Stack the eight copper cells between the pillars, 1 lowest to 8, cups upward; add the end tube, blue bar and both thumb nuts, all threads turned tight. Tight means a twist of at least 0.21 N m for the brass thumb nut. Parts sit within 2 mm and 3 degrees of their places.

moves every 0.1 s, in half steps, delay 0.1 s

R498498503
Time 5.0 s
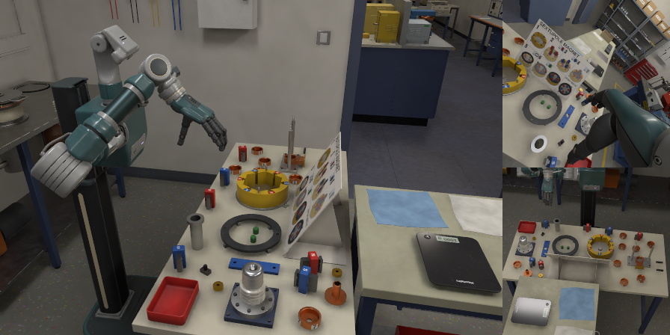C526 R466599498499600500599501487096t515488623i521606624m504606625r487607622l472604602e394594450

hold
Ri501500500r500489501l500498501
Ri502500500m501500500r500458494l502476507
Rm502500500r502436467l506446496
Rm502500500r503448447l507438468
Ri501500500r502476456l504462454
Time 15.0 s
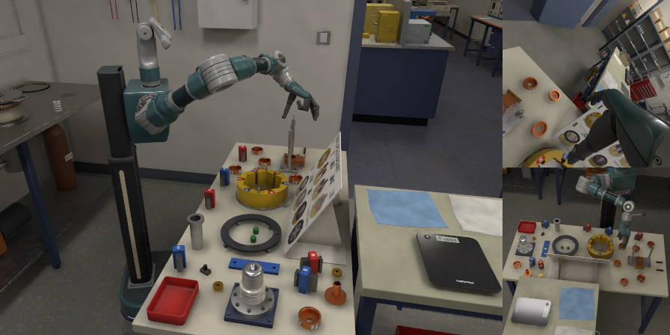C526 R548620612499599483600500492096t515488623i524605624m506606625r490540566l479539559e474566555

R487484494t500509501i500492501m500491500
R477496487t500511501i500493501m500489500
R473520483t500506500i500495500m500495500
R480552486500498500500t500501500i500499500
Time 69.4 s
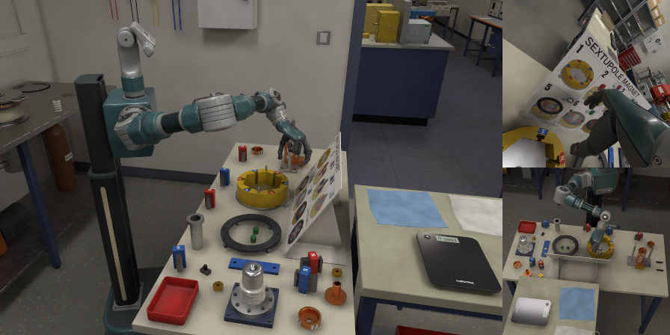C526 R539645571493598484592500461079t515499624i524594626m507594626r490540566l479539560e476585518

R492484465
R487482435
R481488414500502500500
R481490401e450508424
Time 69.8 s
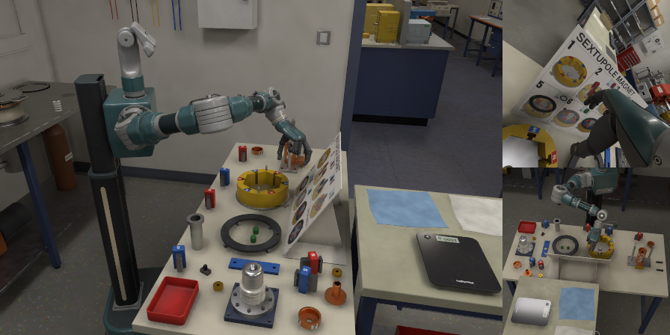C526 R538643563494598484592500462079t515499624i524594626m507594626r490540566l479539560e472585511

R481492397e445510425
R481494397
R479496396499502502500
R479498396
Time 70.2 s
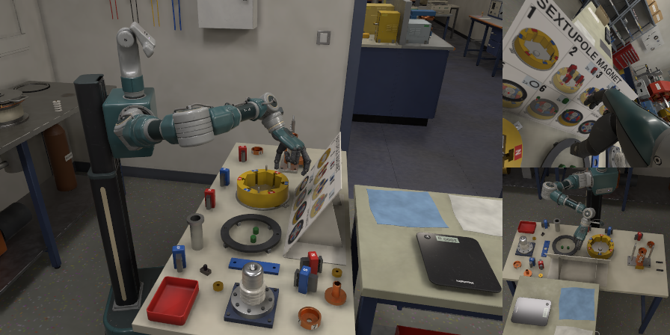C526 R534641541494599484592499461079t515499624i524594626m507594626r490540566l479539560e460587495

R479498396500502500500
R478496398500502500500e434532445
R480496399e437528454
R481498397500502500500
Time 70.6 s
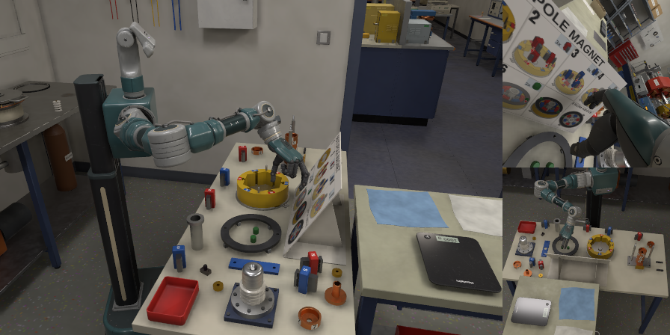C526 R529641518493599484591500459079t515499624i524594626m507594626r490540566l479539560e446594482

R482500395500504500500
R486502398
R492508399
R504522403
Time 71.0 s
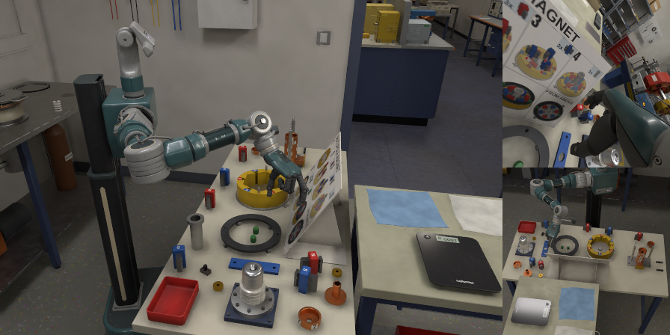C526 R526641496493599485591500458079t515499624i524594626m507594626r490540566l479539560e434602474

R516536407
R521546410
R521548413500498500500
R521550413
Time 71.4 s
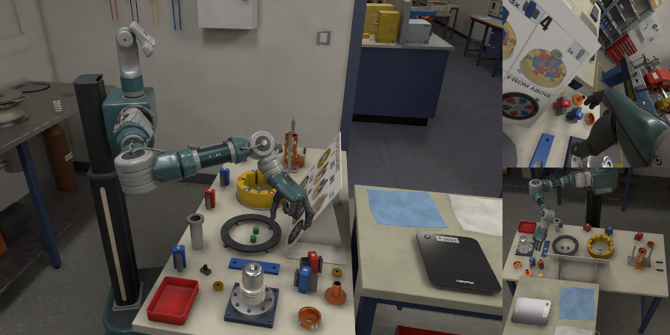C526 R528649475493599484591500458079t515499624i524594626m507594626r490540566l479539560e429607472

R521550413498500499500
R521550413498502499500
R522550415498504499500
R521550417
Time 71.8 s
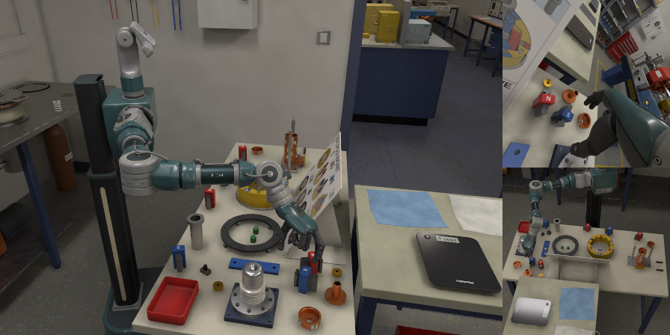C526 R533660455492598484591500458079t515499624i524594626m507594626r490540566l479539560e431608473

R520550422501502498500
R518546432501502498500
R515540443e548506526
R510532461498502499500
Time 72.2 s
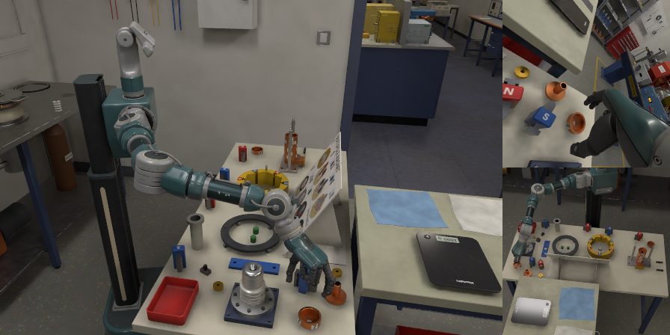C526 R537671438492599485590501456079t515499624i524594626m507594626r490540566l479539560e440609476

R506522477
R500512493
hold
hold
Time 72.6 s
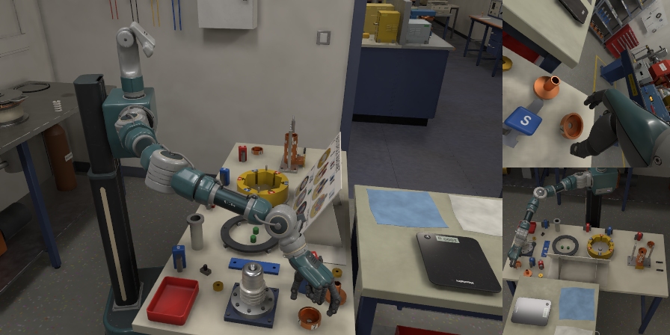C526 R539676431492598484589500455079t515499624i524594626m507594626r490540566l479539560e446610479

hold
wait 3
R494496505
hold
hold
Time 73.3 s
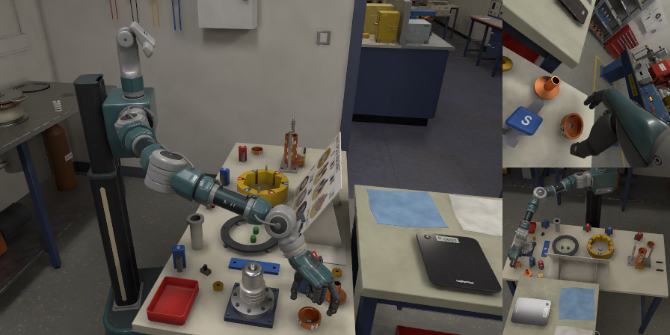C526 R539676431492598484589500455079t515499624i524594626m507594626r490540566l479539560e445610479

hold
R496518502t500503500i500499499m500498499
R494540501t500505500i500497499m500496499
R493548500t500505500i500497500m500495500
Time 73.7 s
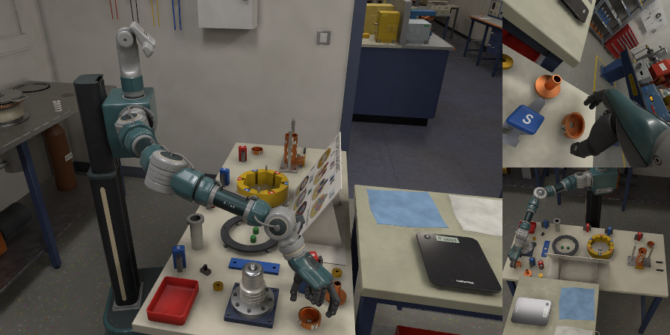C526 R539679431492598484589500455077t515501624i524593625m507593625r490540566l479539560e445611479

R493542503t500505500i500494500m500495500
R495526504t500505500i500494500m500495500
R497512505t500505500m500495500
Rt500504500i500495500m500495500
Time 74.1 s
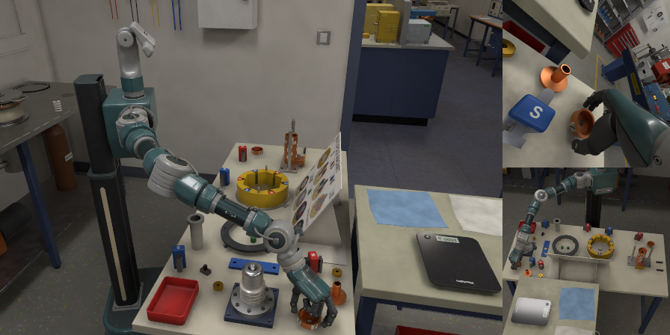C526 R538687431492598484589500455064t515507624i524587625m506587625r490540566l479539560e447614480

Rt500504500i500494500m500495500
Rt500504500i500494500m500495500
Rt500504500i500495500m500495500
Rt500504500i500495500m500501500
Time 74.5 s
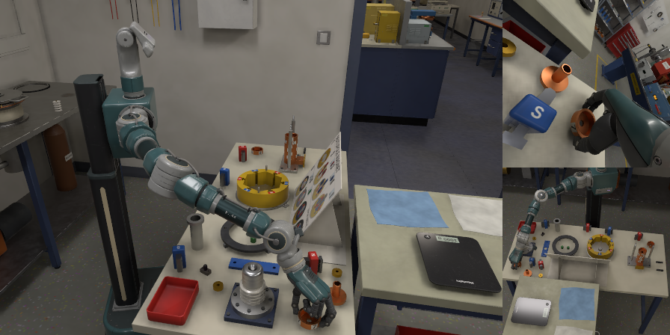C526 R539687431492598484589500455054t515511624i524580625m506581625r490540566l479539560e447614480

Rt500499500i499500500m500499500
Rt500507500i499498500m500496500r500500499l500500499
Rt501515499i499494500m500492499r500500497l500500498
Rt501520497i499491499m500491498l501500497
Rr500500497
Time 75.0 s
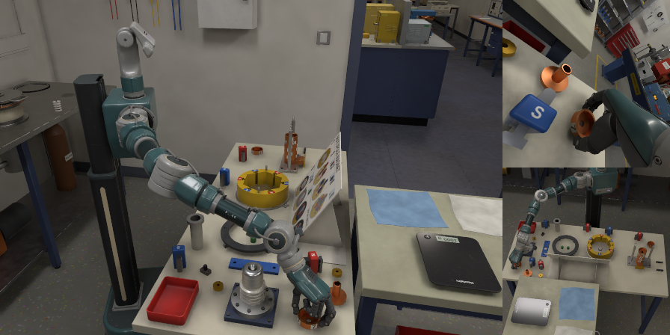C526 R539687431492598484589500455052t515512625i523579625m506580626r490540565l479539559e447614480

Rt501520497i499490499m500489498r500500497l501500497
Rr500500497
R495494504r500500497l500500498
R497480508r500500497l500500498
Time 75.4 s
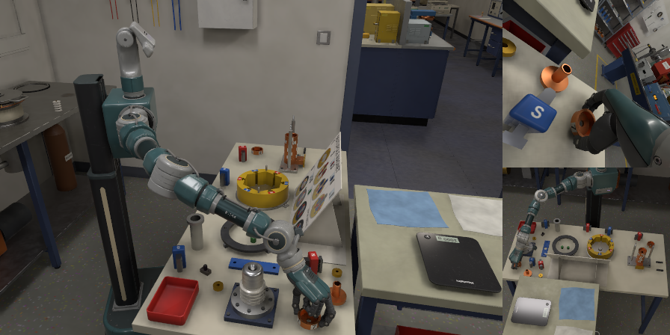C526 R538687431492598484589500455051t515513624i523579626m507580626r491540561l480539555e447614480

R497460515
R496432531t500520497r500501498l500501498
R494416547500502500500e472466488
R495408560
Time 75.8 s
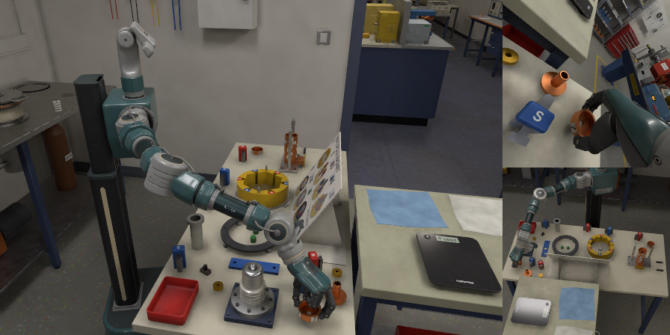C526 R538680434492598484589500455051t515513624i524578626m507580626r491540559l479539553e444611478

R495410567r499501499l500501499
R494416571500502500500
R493420573
R492422575500502500500r500501499l500501499
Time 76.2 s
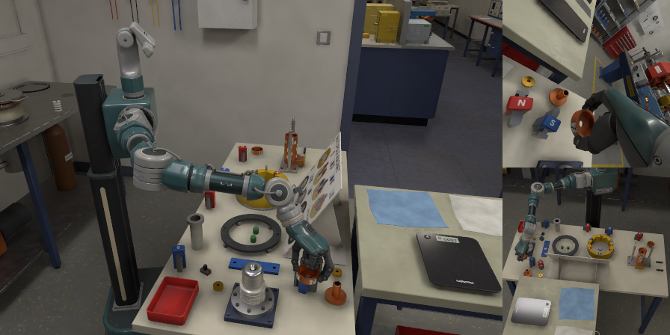C526 R538662447492599485589500454051t515513624i524578626m507580626r490541557l479541552e437606475

R492424579500502500500
R490426581500504500500
R489426582i500490498r500502499e510476507
R488428584499502502500e513474509
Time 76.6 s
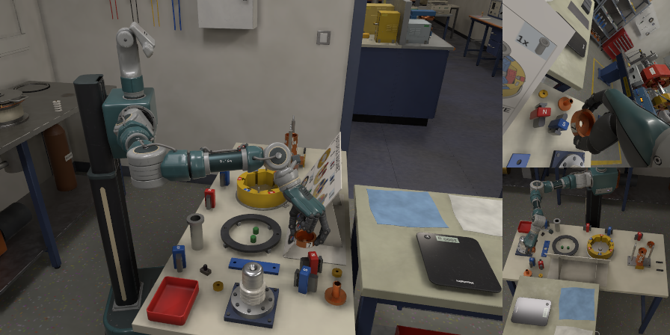C526 R537646463493599484588499452051t515513624i524578626m507580626r490542556l478542551e436604475

R488430584499504502500e518472512
R490436585502504501500e523470516
R492438589502504501500e524468519
R500452595500504500500e533466526
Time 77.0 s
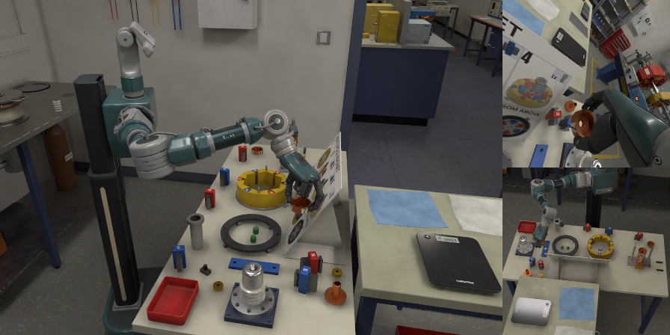C526 R535632481492598485587500450051t515513624i525578625m507580626r490543556l478542551e439598477

R510466599e545466533
R516478603e549466539
R518482605500502500500e550466544
R518482605e551468550
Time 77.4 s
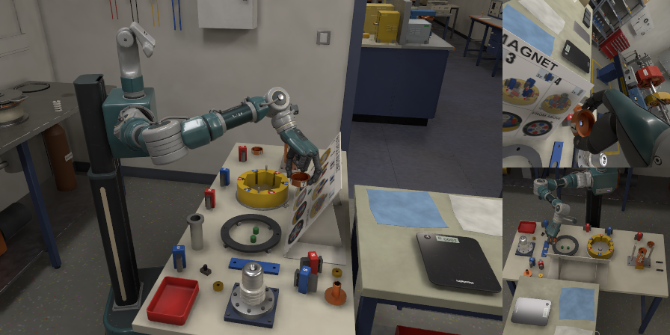C526 R537625502491598485586500449051t515513624i525578625m507580626r490543556l478542551e447590484

R518484605e550468554
R518484605
R519486603t502520497m499489497
R519486603500502500500
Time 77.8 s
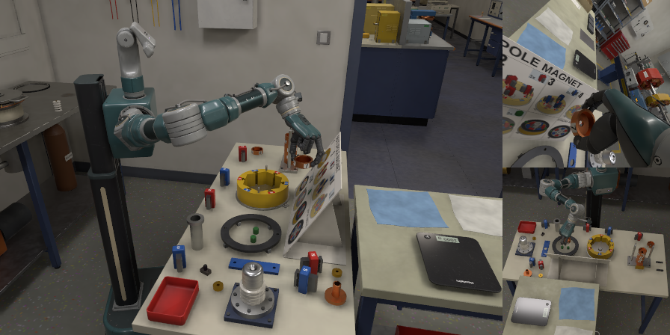C526 R542622524491598485585500448051t515513624i525578625m507580626r490543556l478542551e458583495

R518488605
R519490603e544480574
R517492595e538482572
R512496571e527492555
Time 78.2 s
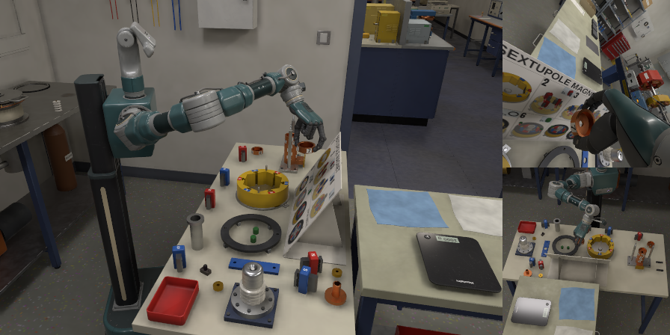C526 R547620546490598485585500447051t516513624i525578625m506580625r490543556l478542551e469579510

R506502548501502498500e518500537
R501502523
hold
hold
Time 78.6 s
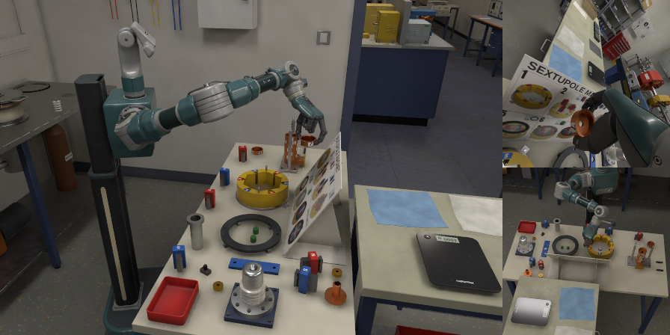C526 R549620557491598485584500446051t516513624i525578625m506580625r490543556l478542551e473577519

hold
hold
R499496502
hold
R497498501
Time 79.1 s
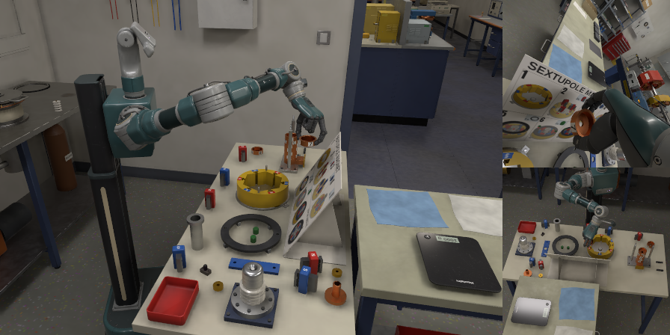C526 R549620557491599486584500446051t516513624i525578625m506580625r490543556l478542551e473577519

R497498501
hold
hold
B501502504
B502506516
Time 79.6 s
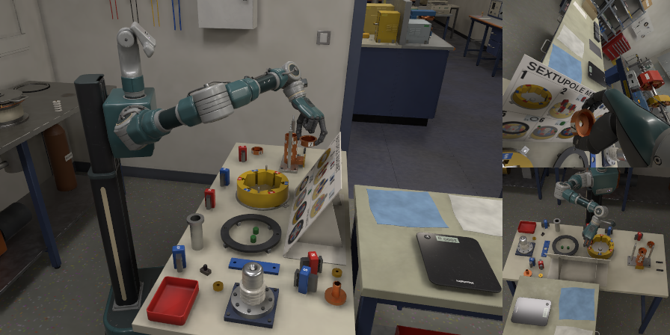C526 R550620556491599486584500446051t516513624i525578625m506580625r490543556l478542551e473578519

B503512534
B504518551
B505522562
Rt500520497i498491499m500490498 B506524567
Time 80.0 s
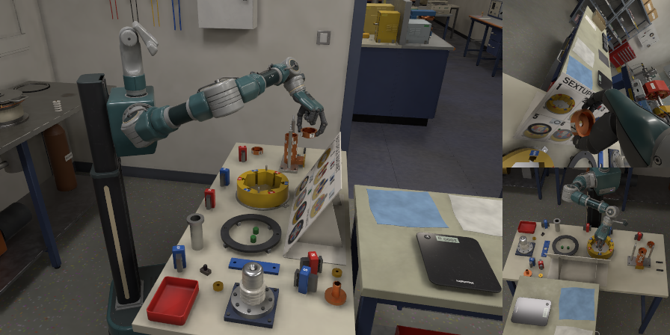C526 R553620581492599485590500456051t516513624i525578625m506580625r490543556l478542551e480578532

B506523567
B505521561
B504517551
B503513536
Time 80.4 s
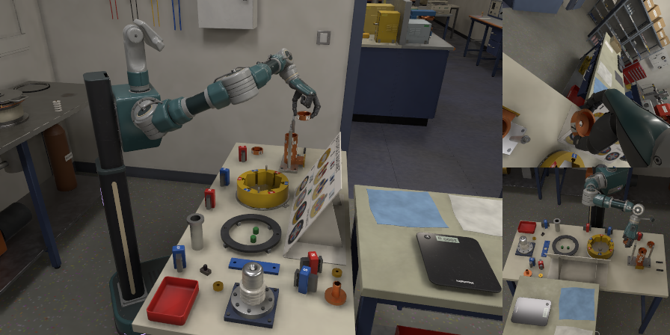C526 R553620624495598483597500474051t516513624i524578625m506580626r490543556l478542551e491577562

B501506519
hold
hold
hold
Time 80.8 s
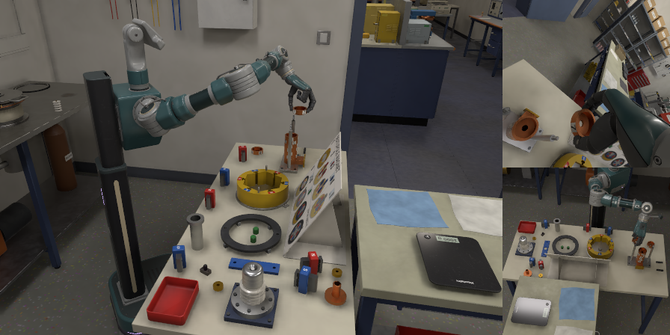C526 R551620634496599483598500479051t515513624i524578625m506580626r490543556l478542551e493578572

hold
hold
hold
hold
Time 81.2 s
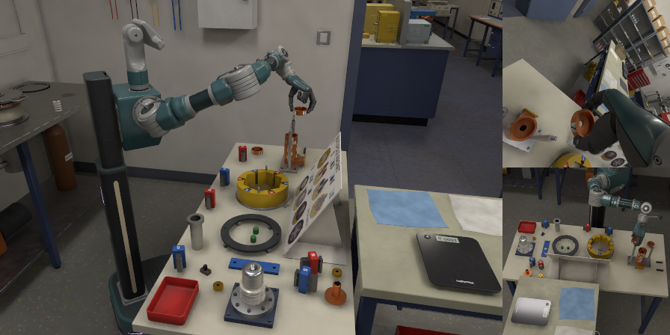C526 R551620634496599483598500479051t515513624i524578625m506580626r490543556l478542551e493578572

hold
R494490508
R490488518
R482504536
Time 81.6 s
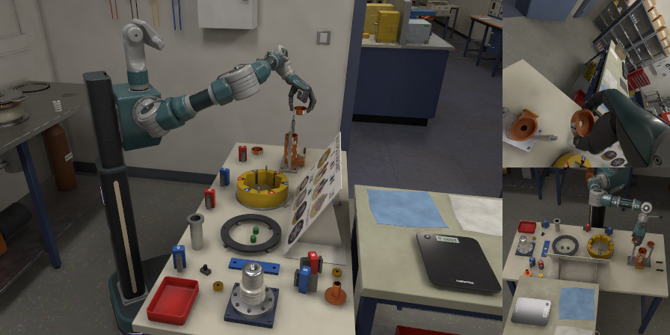C526 R551619635496599483598500479051t515513624i524578625m506580626r490543556l478542551e493577573

R478528550
R475548561
R475554561t499520497m500490497
R481548548e506518541
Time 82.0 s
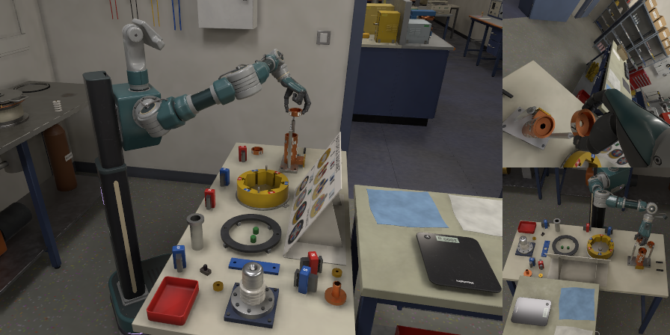C526 R547626646496598483598500479051t515513624i524578625m506580626r490543556l478542551e494579580

R487540533500498500500e504514529
R492550522e506522519
R497562515e510532517
R499558512e509528516
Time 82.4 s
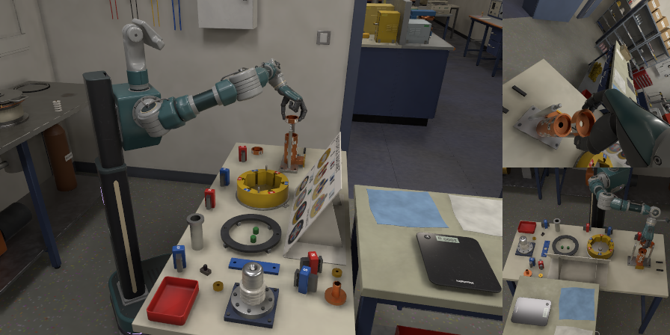C526 R546638653496598483598500479051t514513624i524578625m506580625r490543556l478542551e495583587

R498540506
R496520502
R497504501t502520497
hold
